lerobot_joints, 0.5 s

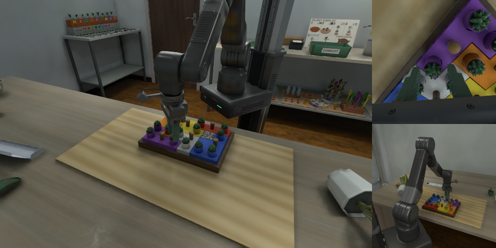R joints -36 45 88 0 48 44, 506 239 84, 0 0 -100, -14 -99 0, 41. Torso joints 416. Base. Camera 715 707 454, -40 -74 -54, -88 48 0
{"j1.pos": -35.6, "j2.pos": 44.7, "j3.pos": 87.6, "j4.pos": -0.2, "j5.pos": 47.6, "j6.pos": 43.9, "grip.pos": 37, "t1.pos": 416.0, "forward.pos": 0.0, "left.pos": 0.0, "turn_left.pos": 0.0}

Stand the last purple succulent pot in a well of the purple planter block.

{"j1.pos": -39.2, "j2.pos": 35.3, "j3.pos": 84.7, "j4.pos": -0.1, "j5.pos": 59.9, "j6.pos": 47.5, "grip.pos": 37, "t1.pos": 416.0, "forward.pos": 0.0, "left.pos": 0.0, "turn_left.pos": 0.0}
